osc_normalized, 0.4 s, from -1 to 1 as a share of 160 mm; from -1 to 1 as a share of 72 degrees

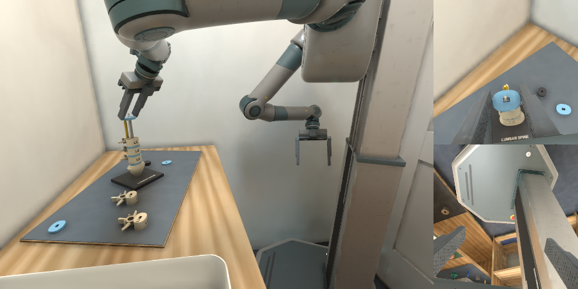R 45 -220 767, -10 52 -85, -99 0 12, 128. L 680 276 1062, 63 -12 -77, -18 -98 0, 46. Base. Camera 111 863 1192, 36 -88 -31, -93 -37 -2

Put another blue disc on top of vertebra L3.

[0.000, 0.000, 0.000, 0.000, 0.000, 0.000, -1.00, 0.002, -0.006, -0.060, 0.000, 0.000, 0.000, 0.44, 0.000, 0.000, 0.000]
